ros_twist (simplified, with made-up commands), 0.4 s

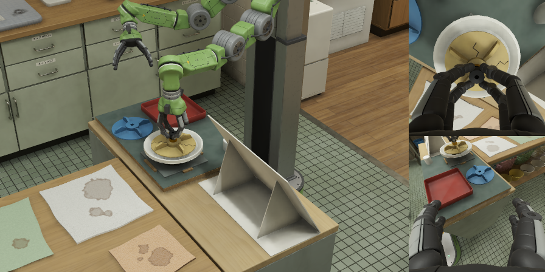R 516 -147 155, 36 72 -59, 88 -48 -5, 126, tips 18 -74 147, 18 74 147, -18 74 147, -18 -74 147. L 633 354 128, 0 0 -100, -57 82 0, 8, tips 18 12 147, 18 -12 146, -18 -11 146, -18 11 146. Base. Camera 1586 1968 1353, -47 -69 -55, -83 56 0

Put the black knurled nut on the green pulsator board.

right_twist: {linear: {x: 0.000, y: 0.000, z: 0.000}, angular: {x: 0.00, y: 0.00, z: 0.00}}
right_gripper: {position: 0.126}
right_thumb: {thumb_x: 0.000, thumb_y: 0.000, thumb_z: 0.000}
right_index: {index_x: 0.000, index_y: 0.000, index_z: 0.000}
right_middle: {middle_x: 0.000, middle_y: 0.000, middle_z: 0.000}
right_ring: {ring_x: 0.000, ring_y: 0.000, ring_z: 0.000}
left_twist: {linear: {x: -0.001, y: -0.002, z: 0.001}, angular: {x: 0.01, y: 0.01, z: 2.23}}
left_gripper: {position: 0.006}
left_thumb: {thumb_x: 0.000, thumb_y: 0.000, thumb_z: 0.000}
left_index: {index_x: 0.000, index_y: 0.000, index_z: 0.000}
left_middle: {middle_x: 0.000, middle_y: 0.000, middle_z: 0.000}
left_ring: {ring_x: 0.000, ring_y: 0.000, ring_z: 0.000}
cmd_vel: {linear: {x: 0.000, y: 0.000}, angular: {z: 0.000}}
